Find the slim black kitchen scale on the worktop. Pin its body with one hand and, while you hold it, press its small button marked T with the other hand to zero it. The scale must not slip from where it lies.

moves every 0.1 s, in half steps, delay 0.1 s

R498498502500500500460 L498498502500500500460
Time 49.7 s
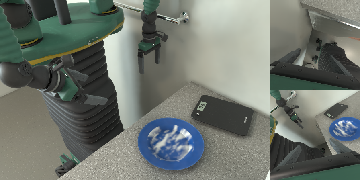C538 R460614394548566558559525423110e403502389 L510658491500600500431500427110e515511487

R514500505498502500460 L503498490498500498460
R537504510496504500460 L510500469498498496460
R561508517494506502460 L521500449496496494460
R581512520492510504460 L531498432494496492460
R593514521490512505460 L540492424491496490460
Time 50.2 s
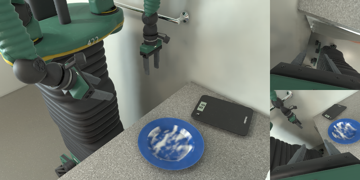C538 R469616397549568554556523420070e406503389 L513658483503600498433500426057e513512484

R599516523488512503460 L548488423491496490460
R601518525488512503460 L554482425491496488464
R601518525488514503460 L556476429491496488500
R601520523488514503470 L561474433489494489500
R601524523488514503500 L565472437489494489500
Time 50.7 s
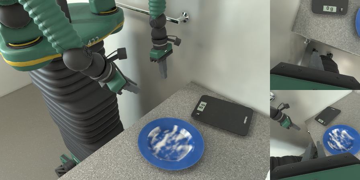C538 R499622403551575541545517412001e422507392 L529653461514599490437501423000e507509477

R601528523486512503500 L569472440491494488500
R599532523486512503500 L573472444489494487500
R597538521488514503500 L575474448489494487500
R593544521488514503500 L578478452489494487500
R589552519488514503500 L580490458489494487500
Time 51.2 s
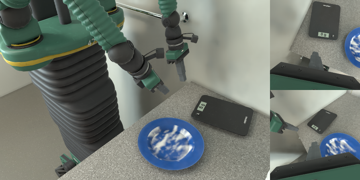C538 R525633409552581528535510407000e441516399 L549647445525595483441501419000e507510475

R583560518488514503500 L584506464489494485500
R571566514488512503500 L575524474489494485500
R557568511488512503500 L558540489489494487500
R540562506490510503500 L536546498491496488500
R524550503492508500500 L520542503493496490500
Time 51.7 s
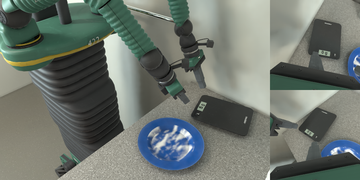C538 R543651412551585516525503403000e458532410 L567655440536590476445500416000e516522474

R510530499 L506526502496498492500
R500510498496502498500
L494498500
hold
R496498500
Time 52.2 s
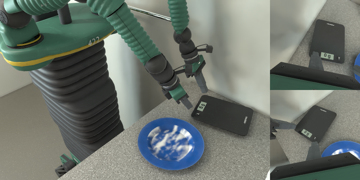C538 R545655412551585512523500403000e460536411 L568659440540588475446500416000e518525473

hold
L498496500
R494496500 L496494500
hold
hold
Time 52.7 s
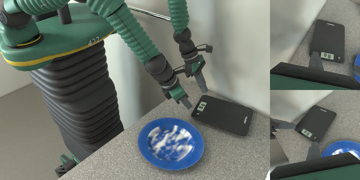C538 R545655412551585512523500403000e460536411 L568659440539588475446500416000e517525473

hold
hold
Re500504496 L498496500
Re497506488
Re495506486
R498498500 L500500498
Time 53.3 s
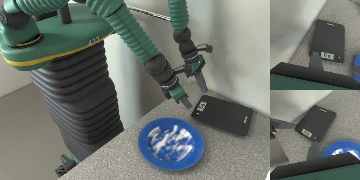C538 R545655412551585512523500403000e460536409 L568659440539588475446500416000e517525473

R510504503e508516506 L508514492500498500500
R522510505 L517526487
R526514507 L515528489
R526514509 L510522491
R524510507 L504514496
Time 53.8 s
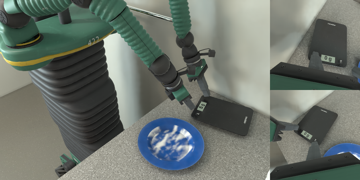C538 R550658413551585512523500403000e463542413 L571665438539589475447500415000e520532471

R518510505500502500500 L500508498
R516512503 L498504500
R516512505 L498506498
R514514503 L500510498
R512514501 L500512498
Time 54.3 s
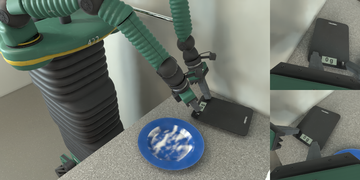C538 R555661415551585512523500403000e465548417 L572666437540588475447500415000e520533471

R508516500 L500514498
R506514500
R506512500
R506510498
R502510498e500514492
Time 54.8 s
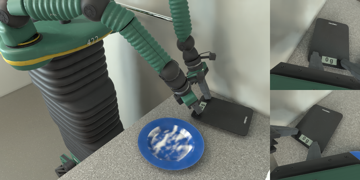C538 R557665416551585512523500403000e467554419 L572666437540588475447500415000e520534471

R502506498e497510486
R502508498e502512496
hold
R500496498
R494482496
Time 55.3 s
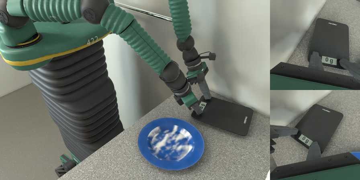C538 R557666416552585512523500403000e466555418 L572666437540588475447500415000e520534471

R486462493
R476448491502500500500
R472446491
R474456491
R484476495
